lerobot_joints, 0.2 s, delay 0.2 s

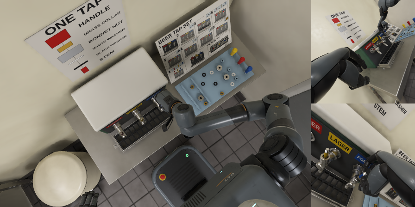R joints 13 47 -57 124 -3 -76 77, 461 -119 990, 4 1 -100, 100 -9 3, 0, tips 17 34 107, 24 53 109, 6 45 63, -14 42 57. L joints -40 41 9 92 -49 58 68, 330 371 976, 37 -39 -84, -61 59 -54, 22, tips 17 -27 123, 25 -66 124, 6 -66 125, -14 -66 121. Torso joints 843. Base. Camera 316 44 2107, 15 -13 -98, -65 -76 0
{"right_j1.pos": 12.7, "right_j2.pos": 46.7, "right_j3.pos": -57.0, "right_j4.pos": 123.6, "right_j5.pos": -3.0, "right_j6.pos": -75.6, "right_j7.pos": 76.8, "right_grip.pos": 0, "right_thumb_x.pos": 16.6, "right_thumb_y.pos": 34.1, "right_thumb_z.pos": 107.4, "right_index_x.pos": 24.5, "right_index_y.pos": 53.1, "right_index_z.pos": 108.9, "right_middle_x.pos": 5.6, "right_middle_y.pos": 45.0, "right_middle_z.pos": 63.4, "right_ring_x.pos": -13.5, "right_ring_y.pos": 42.3, "right_ring_z.pos": 56.8, "left_j1.pos": -39.7, "left_j2.pos": 40.9, "left_j3.pos": 9.0, "left_j4.pos": 92.4, "left_j5.pos": -48.6, "left_j6.pos": 58.1, "left_j7.pos": 68.5, "left_grip.pos": 23, "left_thumb_x.pos": 16.5, "left_thumb_y.pos": -27.4, "left_thumb_z.pos": 123.2, "left_index_x.pos": 25.2, "left_index_y.pos": -66.0, "left_index_z.pos": 124.5, "left_middle_x.pos": 5.6, "left_middle_y.pos": -65.8, "left_middle_z.pos": 124.9, "left_ring_x.pos": -14.3, "left_ring_y.pos": -66.2, "left_ring_z.pos": 121.0, "t1.pos": 843.1, "forward.pos": 0.0, "left.pos": 0.0, "turn_left.pos": 0.0}

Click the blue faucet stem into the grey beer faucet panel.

{"right_j1.pos": 12.3, "right_j2.pos": 46.2, "right_j3.pos": -57.4, "right_j4.pos": 122.3, "right_j5.pos": -3.8, "right_j6.pos": -74.5, "right_j7.pos": 77.1, "right_grip.pos": 0, "right_thumb_x.pos": 17.9, "right_thumb_y.pos": 38.0, "right_thumb_z.pos": 105.9, "right_index_x.pos": 24.5, "right_index_y.pos": 48.7, "right_index_z.pos": 106.6, "right_middle_x.pos": 5.6, "right_middle_y.pos": 45.0, "right_middle_z.pos": 63.3, "right_ring_x.pos": -13.4, "right_ring_y.pos": 42.4, "right_ring_z.pos": 56.7, "left_j1.pos": -39.7, "left_j2.pos": 40.9, "left_j3.pos": 9.0, "left_j4.pos": 92.4, "left_j5.pos": -48.6, "left_j6.pos": 58.1, "left_j7.pos": 68.5, "left_grip.pos": 23, "left_thumb_x.pos": 16.8, "left_thumb_y.pos": -26.8, "left_thumb_z.pos": 122.9, "left_index_x.pos": 24.8, "left_index_y.pos": -66.0, "left_index_z.pos": 124.4, "left_middle_x.pos": 5.6, "left_middle_y.pos": -65.6, "left_middle_z.pos": 124.7, "left_ring_x.pos": -14.0, "left_ring_y.pos": -65.9, "left_ring_z.pos": 121.0, "t1.pos": 843.1, "forward.pos": 0.0, "left.pos": 0.0, "turn_left.pos": 0.0}
